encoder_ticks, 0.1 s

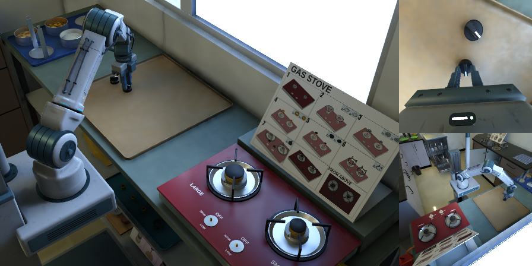R joints -25 49 24 85 -23 51 121, 511 377 34, -1 0 -100, 91 42 -1, 23. Torso joints 454. Base. Camera -189 -1023 1114, 46 60 -66, 79 -61 0
1768,2601,2318,3016,1791,2632,3420,23,454,0,0,2048

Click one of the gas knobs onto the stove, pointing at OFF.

1767,2604,2317,3017,1790,2627,3420,23,454,0,0,2048
